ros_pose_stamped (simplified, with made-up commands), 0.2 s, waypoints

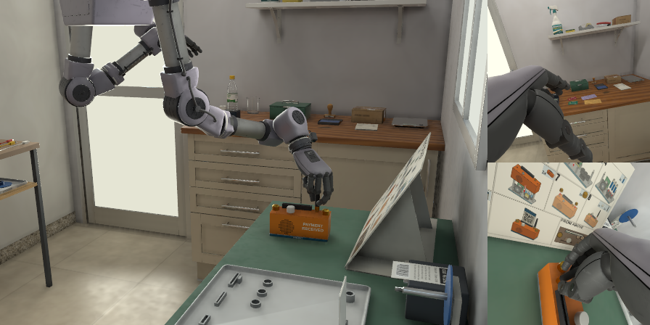R 416 -358 106, -1 1 -100, 2 -100 -1, 18, tips 15 30 124, 22 63 125, 5 63 125, -11 40 66, -27 38 59. L 438 333 452, 62 -12 -77, -64 -65 -41, 96, tips 15 13 123, 26 -106 124, 5 -107 125, -16 -106 122, -40 -102 103. Base. Camera -487 -1280 550, 56 79 -26, 81 -58 -1
right_pose: {position: {x: 0.4161, y: -0.3585, z: 0.1061}, orientation: {x: -1.000, y: -0.010, z: 0.006, w: 0.003}}
right_gripper: {position: 0.0176}
right_thumb: {thumb_x: 0.0146, thumb_y: 0.0304, thumb_z: 0.1239}
right_index: {index_x: 0.0219, index_y: 0.0632, index_z: 0.1251}
right_middle: {middle_x: 0.0050, middle_y: 0.0629, middle_z: 0.1250}
right_ring: {ring_x: -0.0113, ring_y: 0.0402, ring_z: 0.0660}
right_little: {little_x: -0.0271, little_y: 0.0380, little_z: 0.0589}
left_pose: {position: {x: 0.4378, y: 0.3326, z: 0.4519}, orientation: {x: -0.849, y: 0.407, z: -0.326, w: 0.083}}
left_gripper: {position: 0.0960}
left_thumb: {thumb_x: 0.0152, thumb_y: 0.0125, thumb_z: 0.1228}
left_index: {index_x: 0.0260, index_y: -0.1058, index_z: 0.1243}
left_middle: {middle_x: 0.0050, middle_y: -0.1066, middle_z: 0.1249}
left_ring: {ring_x: -0.0161, ring_y: -0.1064, ring_z: 0.1217}
left_little: {little_x: -0.0397, little_y: -0.1021, little_z: 0.1032}
base: {forward: 0.0000, left: 0.0000, turn_left: 0.000}

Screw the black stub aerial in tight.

right_pose: {position: {x: 0.4150, y: -0.3578, z: 0.1061}, orientation: {x: -0.970, y: -0.243, z: 0.002, w: 0.003}}
right_gripper: {position: 0.0175}
right_thumb: {thumb_x: 0.0147, thumb_y: 0.0311, thumb_z: 0.1238}
right_index: {index_x: 0.0217, index_y: 0.0629, index_z: 0.1252}
right_middle: {middle_x: 0.0050, middle_y: 0.0631, middle_z: 0.1250}
right_ring: {ring_x: -0.0116, ring_y: 0.0407, ring_z: 0.0657}
right_little: {little_x: -0.0275, little_y: 0.0383, little_z: 0.0589}
left_pose: {position: {x: 0.4378, y: 0.3325, z: 0.4519}, orientation: {x: -0.849, y: 0.407, z: -0.326, w: 0.084}}
left_thumb: {thumb_x: 0.0145, thumb_y: 0.0125, thumb_z: 0.1230}
left_index: {index_x: 0.0260, index_y: -0.1051, index_z: 0.1242}
base: {forward: -0.0002, left: -0.0001, turn_left: 0.000}
